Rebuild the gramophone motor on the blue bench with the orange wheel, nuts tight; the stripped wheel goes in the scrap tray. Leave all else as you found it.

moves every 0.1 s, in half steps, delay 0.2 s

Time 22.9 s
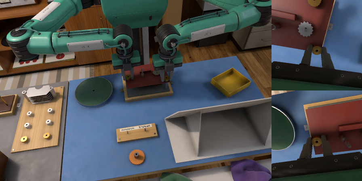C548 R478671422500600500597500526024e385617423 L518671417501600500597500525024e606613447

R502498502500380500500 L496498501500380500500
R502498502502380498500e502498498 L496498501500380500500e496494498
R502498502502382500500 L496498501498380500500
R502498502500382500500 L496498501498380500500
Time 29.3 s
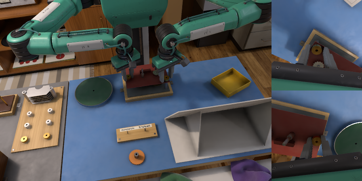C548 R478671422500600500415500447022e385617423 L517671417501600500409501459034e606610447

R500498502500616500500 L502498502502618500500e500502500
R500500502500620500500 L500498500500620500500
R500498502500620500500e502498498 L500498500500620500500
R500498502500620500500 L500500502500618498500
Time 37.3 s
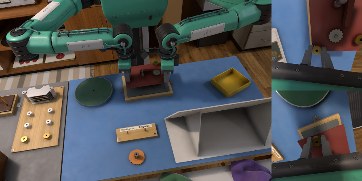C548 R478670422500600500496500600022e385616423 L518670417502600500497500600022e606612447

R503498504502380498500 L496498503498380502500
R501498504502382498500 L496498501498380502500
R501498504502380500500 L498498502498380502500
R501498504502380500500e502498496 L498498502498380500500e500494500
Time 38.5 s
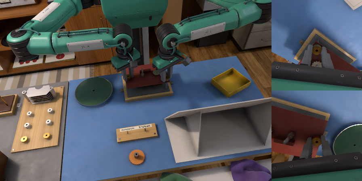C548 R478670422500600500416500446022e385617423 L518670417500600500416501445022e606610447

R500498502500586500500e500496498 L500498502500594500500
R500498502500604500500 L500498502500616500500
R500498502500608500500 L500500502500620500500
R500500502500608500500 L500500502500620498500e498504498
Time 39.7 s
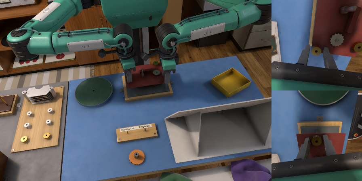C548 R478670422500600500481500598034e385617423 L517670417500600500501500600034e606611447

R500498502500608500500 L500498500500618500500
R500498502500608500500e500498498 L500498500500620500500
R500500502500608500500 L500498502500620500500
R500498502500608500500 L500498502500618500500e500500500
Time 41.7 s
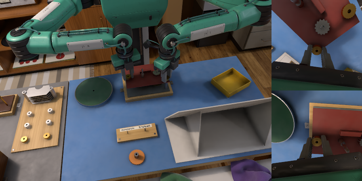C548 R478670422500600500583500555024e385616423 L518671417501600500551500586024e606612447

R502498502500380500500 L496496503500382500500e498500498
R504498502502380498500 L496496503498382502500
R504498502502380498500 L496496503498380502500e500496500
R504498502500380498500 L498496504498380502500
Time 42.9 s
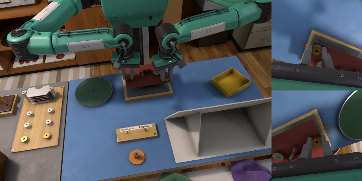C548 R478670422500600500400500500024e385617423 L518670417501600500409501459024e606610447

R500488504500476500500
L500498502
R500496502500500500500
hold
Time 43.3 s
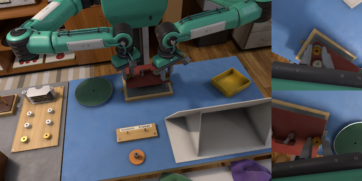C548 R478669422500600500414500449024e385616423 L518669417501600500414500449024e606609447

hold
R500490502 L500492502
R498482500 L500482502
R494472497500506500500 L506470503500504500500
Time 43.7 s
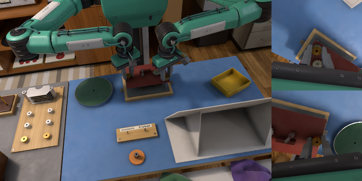C548 R478669422500600500414500449024e385616423 L518669417501600500414501449024e606609447

R487466490500516500500 L516466504500512500500
R467474472500536500500 L538476505500528500500
R445490455500558500500 L562490504500546500500
R427500439500580500500 L586500503500564500500e562506554
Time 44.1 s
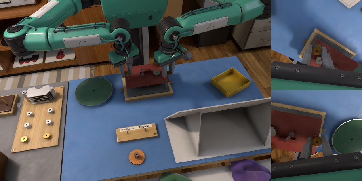C548 R476663420501600500410500456024e384613424 L520663418501600500411500455024e607607449

R414506429500594502500 L604506505500578500500e568506567
R407520424500600502500e439504537 L616522506500584498500
R407538422498600502500 L618542507500586498500
R413560425498596502500 L610562504500582498500
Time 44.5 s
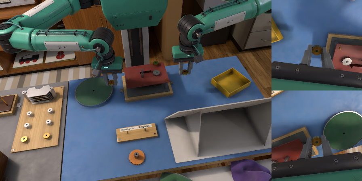C548 R459664406501600501402500517024e371614430 L540664417500600500400500504024e620608460

R422578434498586502500 L600576502500574498500
R440584450498566502500 L576580503500556500500
R460582467498544502500e493530507 L550574504500538500500e517524528
R480566485498522500500 L524560503500520498500
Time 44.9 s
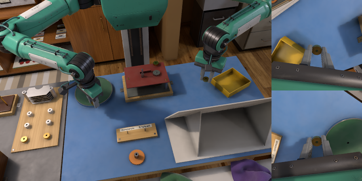C548 R441678390500600500435500576024e361619437 L563679418501600500418501558024e633616476

R492548497 L508542501
R498530502500500500500 L500526502500502500500
R502512502 L500510502
L500502502498500500500
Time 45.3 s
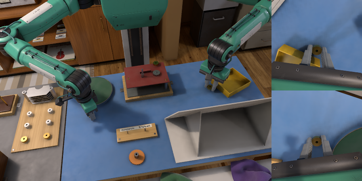C548 R437691387500600500447500585024e360625439 L568691418501600500426500568024e636620480

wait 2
R502506502
hold
R502504502 L500500502
R502500502 L500502502
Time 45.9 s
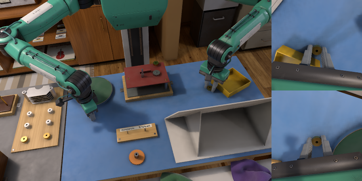C548 R437691387500600500447500585024e360625439 L568692418501600499427501568024e636621480

R502498502500500500520 L500502502
hold
hold
hold
R500494502
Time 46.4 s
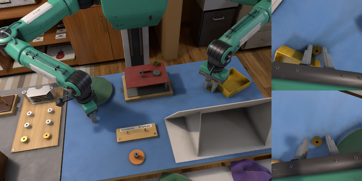C548 R437692387500600500447500585044e360625439 L568692418501600500427501568024e636621480

R500488500
R500472502
R500450502
R502430514500506500500
R504416533500514500500e489464507
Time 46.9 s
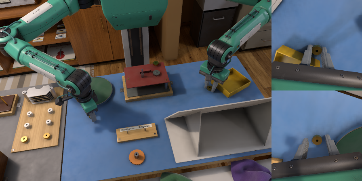C548 R437689387500600500447500585044e360624439 L568692418501600500427501568024e636621480

R505410559500526500500e480460514
R508414586500538500500e475466521
R508430598500544500500e477474521
R509452594500542500500e482482518
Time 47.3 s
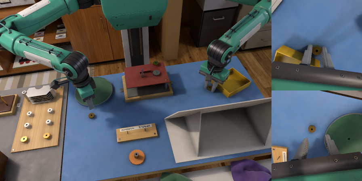C548 R438670396500600500459500591044e356615442 L568692418501600500427501568024e636621480

R505474573502532500500e488486513
R503490543502518500500e495494505
R502498520502508500500
R501500508
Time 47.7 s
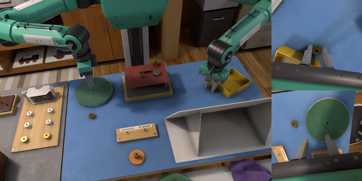C548 R440661413500600499483501599044e352612446 L568692418501600499427501568024e636621480

hold
hold
L500500502
L500498502500500500520
hold
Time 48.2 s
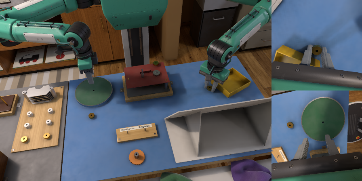C548 R440661415500600500487500599044e352612446 L568692418501600499427501568024e636621480

hold
hold
L500496502
L500492502
L498486502
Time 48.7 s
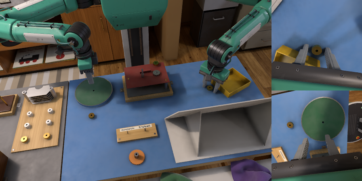C548 R440661415500600501487500599044e352612446 L568692418501600500427501568044e636621480

L498468502
L498446502500504500500
L491428505500516500500
L479418507500532500500
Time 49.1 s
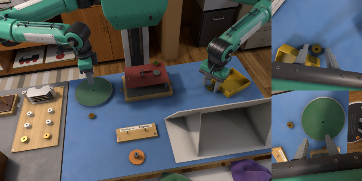C548 R440661415500600501487500599044e352612446 L568688418501600500427501568044e636620481

L464416514500558500500e492464485
L451420520502580500500e483464474
L443436523502594500500e482474470
L438454525502602500500e478480465
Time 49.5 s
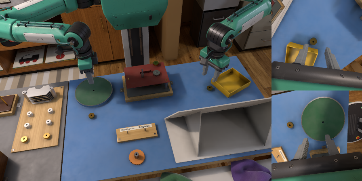C548 R440661415500600501487500599044e352612446 L563672419501600499446501584044e635614480

L438474525500606500500
L438490527500606500500
L436496526500606500500
L436498526500608500500e469500458
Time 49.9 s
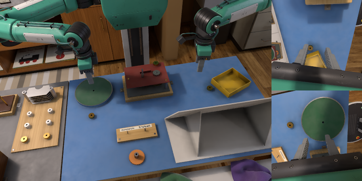C548 R440661415500600501487500599044e352612446 L549661425501600499528500596044e629609471

L436500526502608500500e463498455
L437500524502606500500e461498455
L438500525500606500500
L438498527500606500500
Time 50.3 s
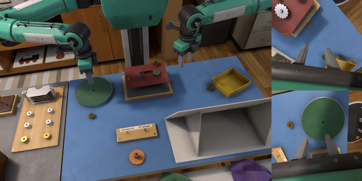C548 R440661415500600500487500599044e352612446 L537661430501600500584499555044e624609464

L438498527500606500500
L438498525502604502500e451504458
L438498525502604500500e451504458
L442498525500600500500e452502462
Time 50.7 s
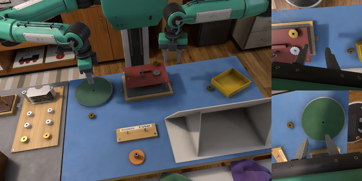C548 R440661415500600500487500599044e352612446 L523661435501600499598499478044e614610454

L451500522500586502500e456506468
L464500518500566502500e468506478
L478500511500540500500
L491500507500520500500
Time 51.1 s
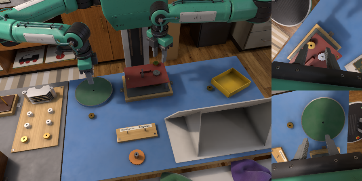C548 R440661415500600501487499599044e352612446 L511661440501600499558499418044e604610446

hold
hold
L502498502
R502498502
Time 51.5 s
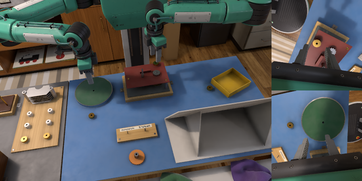C548 R440661415500600500487500599044e352612446 L508661442501600499540499408044e601610444

L500500502
L502504502
L502512502
L502526502502500500500
L502536502
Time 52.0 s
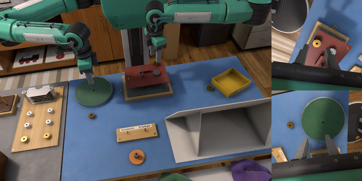C548 R440661415500600501487500599044e352612446 L508662442501600499541499409044e601611444

L502536502
L501532504
L501520504
L502508502
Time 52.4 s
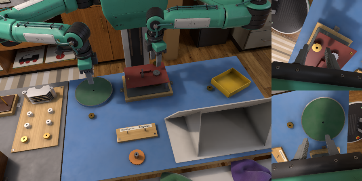C548 R440661415500600501487500599044e352612446 L508670442501600500541500409044e601616444

hold
hold
L500498502500500500460
L500498502500500500460
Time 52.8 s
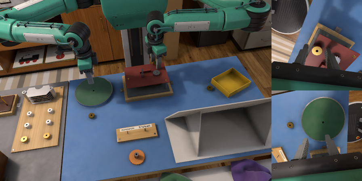C548 R440661415500600500487500599044e352612446 L508672442501600500541500409044e601617444

L502498502498500500463
hold
hold
hold
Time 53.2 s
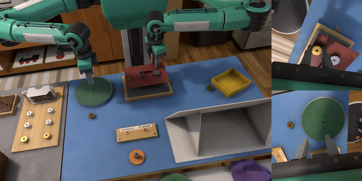C548 R440661415500600501487499599044e352612446 L508672442501600500541499409023e601617444

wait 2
L500500504500452500500
L500498504500402500500e500500498
L500498504500382500500
L500498504500380500500
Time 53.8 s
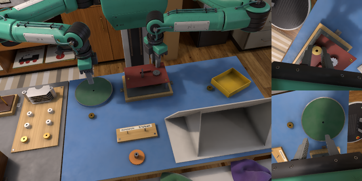C548 R440661415500600501487500599044e352612446 L508672442501600500562499421023e601617444

L500498504498378500500e502498500
L500498504498380500500
L500498504500380500500
L500498504500378500500e500502498
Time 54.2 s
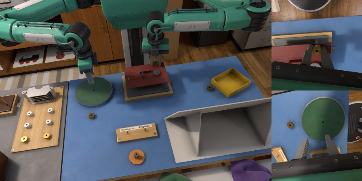C548 R440661415500600501487500599044e352612446 L508672442501600500600499499022e601617444

L498498504500380500500
L498500504500380500500
L498500504500378500500e498500498
L498498504500378500500
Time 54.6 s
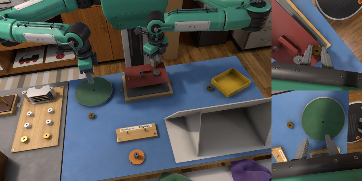C548 R440661415500600501487500599044e352612446 L509672442501600500555500584022e601617444

L498498504498380500500
L498498502498380500500e498500498
L498498502500380500500
L498500502498378500500e502500500
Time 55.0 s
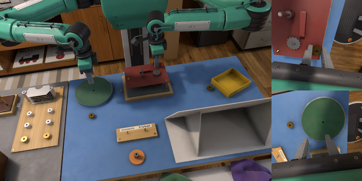C548 R440661415500600501487500599044e352612446 L509672442501600500479500598022e601617444

L498498502498378500500
L498498502498380500500
L498498500498380500500e500498498
L498498500498380500500
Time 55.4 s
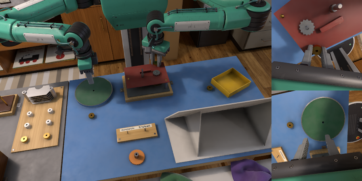C548 R440661415500600501487500599044e352612446 L508672442501600500411501545022e601616444

L498498500498380500500
L500498500498380500500e500498500
L500498500498378500500
L500498500498386498500
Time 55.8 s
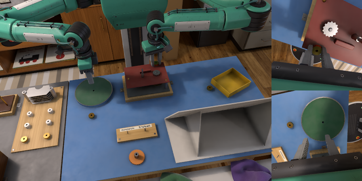C548 R440661415500600501487500599044e352612446 L508671442500600501409501459022e601617444

L500498500498430498500
L500500502498484500512
L500500502500546500500e500496498
L502498502500594500500
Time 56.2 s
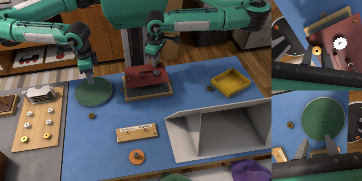C548 R440661415500600501487500599044e352612446 L508672442500600500451500413034e601617444

L502498502500616500500
L502498502500620500500
L500498502500620500500e500500498
L500498502500618500500
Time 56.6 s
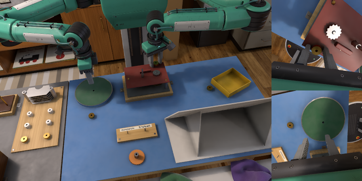C548 R440661415500600501487500599044e352612446 L508672442501600500407501463034e601616444

L502500502500618500500
L502500502500620500500
L502498502500620500500e500498498
L502498502500620500500
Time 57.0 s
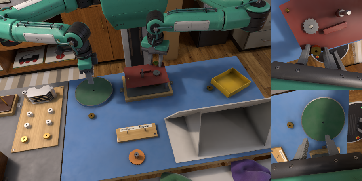C548 R440661415500600501487500599044e352612446 L508672442501600500413501549034e601617444

L500498502500620500500
L500500502502618500500
L502498500500618500500e500500500
L502498502500620500500
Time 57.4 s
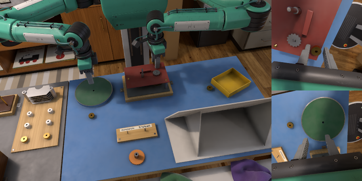C548 R440661415500600500487500599044e352612446 L508671442500600500484500599034e601617444

L502498502500620500500
L500498502500618500500e500500498
L502498502500618500500
L502500502500620500500
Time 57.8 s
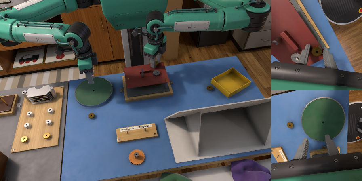C548 R440661415500600500487500599044e352612446 L508672442501600500567500574034e601617444

L502500502500620500500e502500500
L502498502500620500500
L500498502502618500500
L500500502502618500500
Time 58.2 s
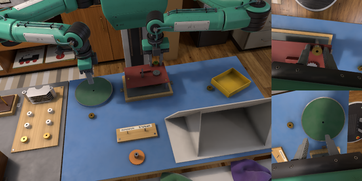C548 R440661415500600500487500599044e352612446 L508672442501600500600499494034e601617444

L502498502500620502500e502500500
L502498502500612502500
L502498502500570500500
L502498502500516500466
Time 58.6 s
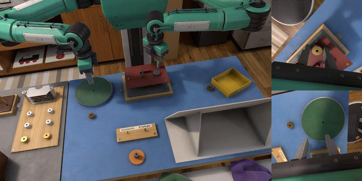C548 R440661415500600501487500599044e352612446 L508671442501600500550500413034e601617444

L500498502500454500500
L500500502500406500500e500498498
L500500504500384500500
L500500504498378500500
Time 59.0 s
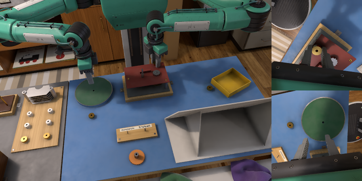C548 R440661415500600501487500599044e352612446 L508671442501600500561500421023e601617444

L500500504498380500500
L500500504500380500500e500500498
L500500502500380500500
L500500502500380500500
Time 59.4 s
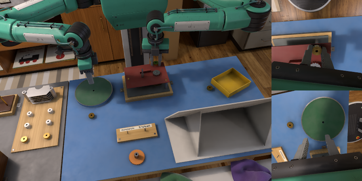C548 R440661415500600501487500599044e352612446 L508671442501600500600499499023e601617444

L500498502498380500500e500498500
L500498502498382500500
L498500502500382500500
L498500502500380500500e498498500
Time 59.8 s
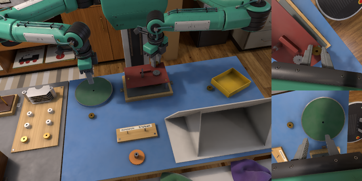C548 R440661415500600500487500599044e352612446 L508671442501600500563500578023e601616444

L498500502498380500500
L498500502498380500500
L498500502498380500500
L498500502498380500500e502502498
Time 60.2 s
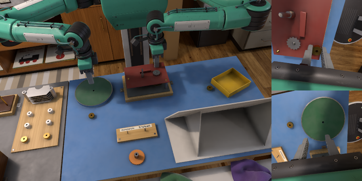C548 R440661415500600500487500599044e352612446 L508671442501600500479500598022e601616444

L500500502498382500500
L500500502498382500500
L500500502498380500500e500500498
L498500502498380500500
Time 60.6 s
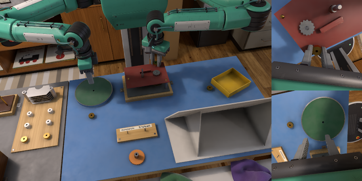C548 R440661415500600501487500599044e352612446 L508671442501600500411501545022e601616444

L498500502498380500500e500496500
L500500502498380500500
L500500502498380500500
L500500502498390500500
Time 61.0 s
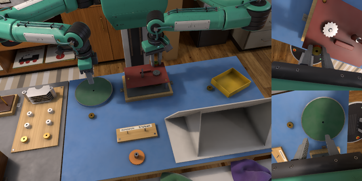C548 R440661415500600501487500599044e352612446 L508671442501600500415501448022e601615444

L500500502500430500500
hold
hold
hold
